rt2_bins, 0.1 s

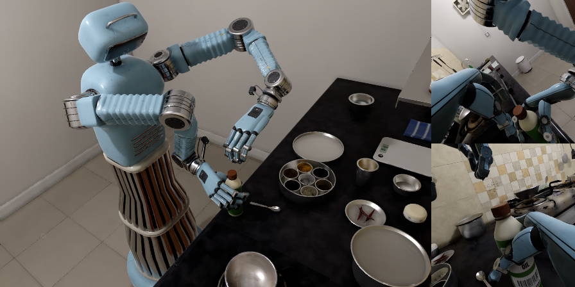R 485 34 937, 62 60 -50, 74 -67 11, 61, tips 16 49 128, 25 126 128, 7 126 128, -10 132 123, -27 134 107. L 480 56 1085, -1 -10 -100, 11 99 -10, 62, tips 16 -50 128, 24 -128 128, 6 -128 127, -11 -128 123, -28 -131 106. Camera 935 -594 1730, -52 61 -60, 80 59 -10

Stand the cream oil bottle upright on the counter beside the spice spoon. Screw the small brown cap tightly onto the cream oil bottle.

0 127 128 129 128 128 128 3 128 133 128 127 123 129 129 125 130 128 126 128 128 125 129 127 139 130 121 128 135 109 128 128 128 128 128 128 128 128 128 128 128 128 128 128 128
